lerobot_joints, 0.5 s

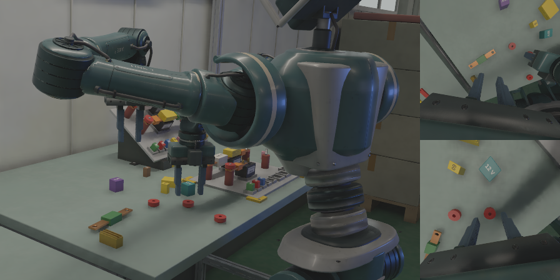R joints 93 -4 -105 100 -90 75 -50, 308 96 46, 0 0 -100, -44 -90 0, 47. L joints 118 70 -103 130 -74 95 34, 327 268 201, -1 1 -100, -43 -90 0, 28. Torso joints 370. Base. Camera -612 906 480, 71 -67 -24, -67 -74 7
{"right_j1.pos": 92.6, "right_j2.pos": -3.8, "right_j3.pos": -104.9, "right_j4.pos": 100.2, "right_j5.pos": -89.9, "right_j6.pos": 74.8, "right_j7.pos": -50.2, "right_grip.pos": 43, "left_j1.pos": 118.2, "left_j2.pos": 70.3, "left_j3.pos": -102.5, "left_j4.pos": 130.1, "left_j5.pos": -73.6, "left_j6.pos": 95.3, "left_j7.pos": 34.1, "left_grip.pos": 25, "t1.pos": 369.6, "forward.pos": 0.0, "left.pos": 0.0, "turn_left.pos": 0.0}

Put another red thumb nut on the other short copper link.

{"right_j1.pos": 91.4, "right_j2.pos": -3.9, "right_j3.pos": -106.3, "right_j4.pos": 99.8, "right_j5.pos": -91.4, "right_j6.pos": 73.6, "right_j7.pos": -49.8, "right_grip.pos": 43, "left_j1.pos": 118.2, "left_j2.pos": 70.3, "left_j3.pos": -102.5, "left_j4.pos": 130.1, "left_j5.pos": -73.6, "left_j6.pos": 95.2, "left_j7.pos": 34.1, "left_grip.pos": 25, "t1.pos": 369.5, "forward.pos": -0.2, "left.pos": -0.1, "turn_left.pos": 0.0}
